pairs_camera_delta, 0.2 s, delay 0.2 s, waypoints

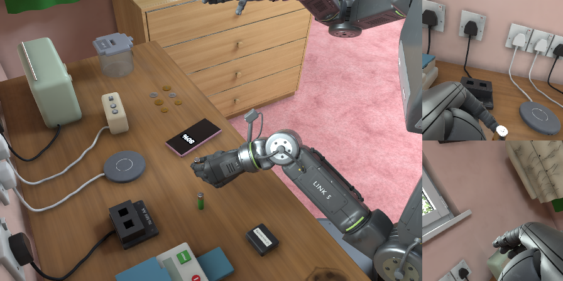R 23 -307 814, -65 68 -33, -76 -55 36, 81, tips 13 -10 103, 18 89 104, 3 90 105, -11 90 102, -24 88 86. L -30 52 822, -57 1 82, 71 -49 50, 3, tips 13 -27 104, 13 -48 105, 5 -38 54, -8 -35 48, -18 -34 44. Camera 1457, -1 -72 -70

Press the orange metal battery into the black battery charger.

R: position x=+0 y=+0 z=+0 rotation rx=+0.0 ry=+0.0 rz=+0.0 | L: position x=-69 y=+9 z=-53 rotation rx=-0.1 ry=-13.9 rz=-13.8 grip=-3 thumb thumb_x=+1 thumb_y=-13 thumb_z=-4 index index_x=+2 index_y=+12 index_z=-5 middle middle_x=+0 middle_y=+0 middle_z=-2 ring ring_x=+0 ring_y=+0 ring_z=+0 little little_x=+0 little_y=+0 little_z=+0
